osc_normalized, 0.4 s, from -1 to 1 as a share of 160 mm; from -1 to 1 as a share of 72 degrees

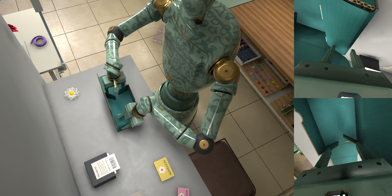R 468 -77 79, 2 0 -100, 99 -11 2, 78. L 523 116 78, 56 -18 -81, 14 98 -13, 48. Base. Camera 687 479 1117, -30 -36 -88, -85 51 8

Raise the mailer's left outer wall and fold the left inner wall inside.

[0.000, 0.000, 0.000, 0.000, 0.000, 0.000, -0.43, -0.001, 0.007, -0.190, 0.094, -0.015, 0.006, 0.12, 0.000, 0.000, 0.000]
